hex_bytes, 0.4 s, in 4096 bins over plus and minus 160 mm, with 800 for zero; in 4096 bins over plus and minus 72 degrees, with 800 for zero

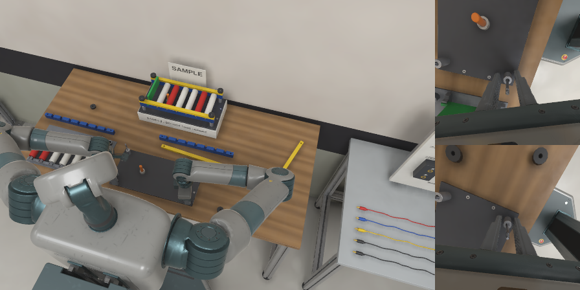R -108 1404 588, 0 100 0, -2 0 -100, 27. L -425 1405 678, 0 100 0, 12 0 -99, 32. Base. Camera 2235, 1 86 52, 100 -1 0

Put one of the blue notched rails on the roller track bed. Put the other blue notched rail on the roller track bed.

8017FC762800800800C088007FD775800800800C07800800800
